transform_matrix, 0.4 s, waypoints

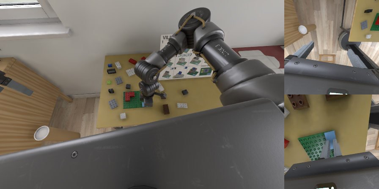R 346 -95 33, -1 0 -100, -99 13 1, 12. L 383 406 320, 0 0 -100, -33 -94 0, 110. Camera 113 -13 626, 45 -10 -89, -21 -98 0
right matrix: -0.132 -0.991 -0.008 0.346 -0.991 0.132 0.001 -0.095 0.000 0.008 -1.000 0.033; gripper: 0.012
left matrix: 0.945 -0.328 -0.004 0.383 -0.328 -0.945 -0.004 0.406 -0.003 0.005 -1.000 0.320; gripper: 0.110

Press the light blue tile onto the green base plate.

right matrix: -0.132 -0.991 -0.009 0.346 -0.991 0.132 0.001 -0.095 0.000 0.009 -1.000 0.026
left matrix: 0.945 -0.328 -0.004 0.383 -0.328 -0.945 -0.004 0.406 -0.003 0.005 -1.000 0.321
